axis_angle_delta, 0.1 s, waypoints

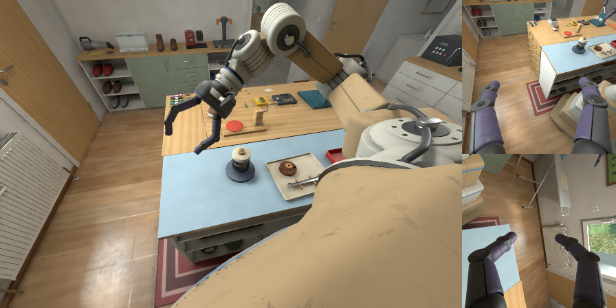R 344 -138 1323, 10 79 -61, 49 50 72, 63, tips 0 -45 146, 0 35 147. L 296 491 1345, 55 -66 -51, -73 -67 8, 126, tips 0 75 146, 0 -74 147. Base. Head -42 48. Camera 57 -25 1585, 50 -46 -74, -67 -74 1

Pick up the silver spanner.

right position: 0.1 -7.6 -8.9; rotation: -0.70 -0.66 0.28 19.5; gripper: 3.6; thumb: 0.0 1.7 0.0; index: 0.0 -1.1 0.0
left position: -0.1 0.0 0.0; rotation: -0.06 0.53 0.85 0.3
base: 0.0 0.0 0.0
head: 0.8 -0.1
